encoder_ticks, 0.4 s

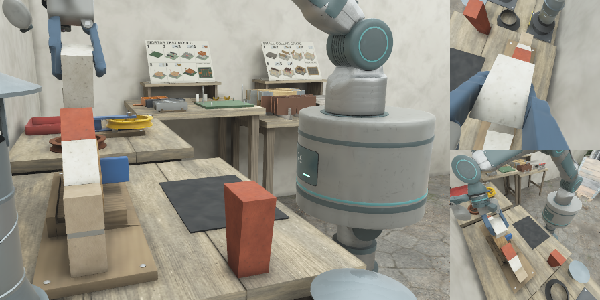R joints -6 47 60 25 73 80, 722 174 313, -1 40 -92, 99 15 5, 59. Torso joints 220. Base. Camera 558 984 346, -17 -96 -23, -98 18 0
1978,2579,2732,2327,2874,2955,59,220,0,0,2048

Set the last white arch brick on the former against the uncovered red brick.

1956,2640,2703,2306,2866,2970,46,220,0,0,2048
